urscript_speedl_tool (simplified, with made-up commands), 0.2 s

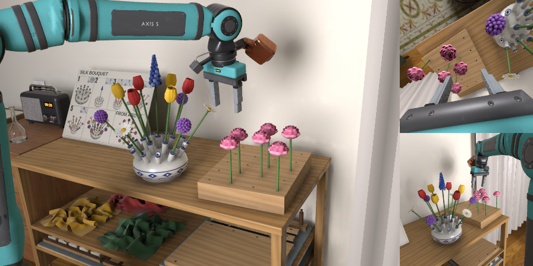R 57 306 1077, 5 99 16, -72 -8 69, 66. Base. Camera 570, -2 34 94, 100 6 0

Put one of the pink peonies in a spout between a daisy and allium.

speedl(in_tool([0.109, -0.096, 0.096, 0.12, -0.33, -0.13]), a=5)
rq_move(102)
set_base([0.000, 0.000, 0.00])
